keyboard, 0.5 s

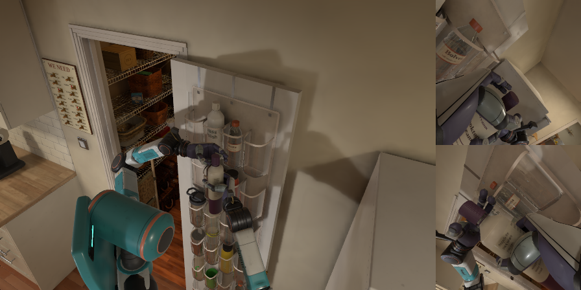R -12 717 855, -82 0 57, 57 0 82, 45, tips 16 17 121, 21 87 123, 4 66 122, -12 71 119, -28 91 104. L 10 621 838, 49 0 -87, -87 0 -49, 57, tips 15 -11 122, 24 -82 123, 6 -82 123, -9 -31 75, -18 -31 68. Camera 2395, 1 55 83, 100 -2 0

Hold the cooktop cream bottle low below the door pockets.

R> d5 f23 s12 q5 x15 L> d5 f17 s7 i9 e7 l2 x2 thumb 0 -2 0 ring 0 0 2 little -1 -1 1
